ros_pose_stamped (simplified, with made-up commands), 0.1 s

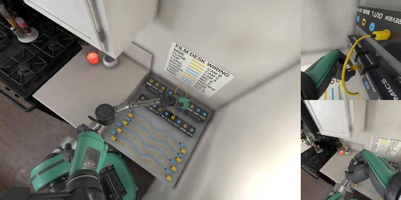R 235 198 599, -38 55 -74, 82 57 0, 16, tips 15 25 124, 15 68 125, 6 44 74, -10 40 66, -21 39 59. L 807 212 94, 69 31 -65, -41 91 0, 5, tips 15 -34 124, 15 -62 125, 7 -46 62, -10 -43 56, -22 -42 51. Base. Camera 354 69 1028, 25 26 -93, 85 -52 8
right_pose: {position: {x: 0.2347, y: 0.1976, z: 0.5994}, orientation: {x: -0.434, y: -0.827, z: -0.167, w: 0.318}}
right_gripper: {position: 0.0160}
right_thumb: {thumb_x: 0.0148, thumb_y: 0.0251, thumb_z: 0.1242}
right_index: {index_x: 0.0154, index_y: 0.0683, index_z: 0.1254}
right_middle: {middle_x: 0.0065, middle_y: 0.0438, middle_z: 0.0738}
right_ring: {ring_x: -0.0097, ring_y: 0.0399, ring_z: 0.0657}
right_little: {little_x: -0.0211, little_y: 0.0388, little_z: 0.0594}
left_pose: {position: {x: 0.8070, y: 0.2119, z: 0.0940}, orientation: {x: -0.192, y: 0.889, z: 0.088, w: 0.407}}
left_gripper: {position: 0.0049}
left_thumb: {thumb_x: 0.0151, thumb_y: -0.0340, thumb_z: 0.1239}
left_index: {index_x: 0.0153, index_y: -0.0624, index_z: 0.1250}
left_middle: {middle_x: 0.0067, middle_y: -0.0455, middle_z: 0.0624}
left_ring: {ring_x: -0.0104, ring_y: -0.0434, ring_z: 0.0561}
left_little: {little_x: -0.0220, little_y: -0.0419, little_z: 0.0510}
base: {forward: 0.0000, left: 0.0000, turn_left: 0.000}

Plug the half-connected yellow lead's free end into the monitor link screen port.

right_pose: {position: {x: 0.2363, y: 0.1985, z: 0.5990}, orientation: {x: -0.434, y: -0.826, z: -0.167, w: 0.318}}
right_gripper: {position: 0.0162}
right_thumb: {thumb_x: 0.0145, thumb_y: 0.0245, thumb_z: 0.1246}
right_index: {index_x: 0.0152, index_y: 0.0680, index_z: 0.1254}
right_middle: {middle_x: 0.0057, middle_y: 0.0438, middle_z: 0.0738}
right_ring: {ring_x: -0.0098, ring_y: 0.0399, ring_z: 0.0657}
right_little: {little_x: -0.0209, little_y: 0.0388, little_z: 0.0594}
left_pose: {position: {x: 0.8074, y: 0.2156, z: 0.0845}, orientation: {x: -0.210, y: 0.886, z: 0.099, w: 0.402}}
left_gripper: {position: 0.0000}
left_thumb: {thumb_x: 0.0194, thumb_y: -0.0640, thumb_z: 0.1110}
left_index: {index_x: 0.0213, index_y: -0.0318, index_z: 0.1108}
left_middle: {middle_x: 0.0067, middle_y: -0.0456, middle_z: 0.0624}
left_ring: {ring_x: -0.0105, ring_y: -0.0435, ring_z: 0.0562}
left_little: {little_x: -0.0221, little_y: -0.0417, little_z: 0.0512}
base: {forward: 0.0000, left: -0.0001, turn_left: 0.000}
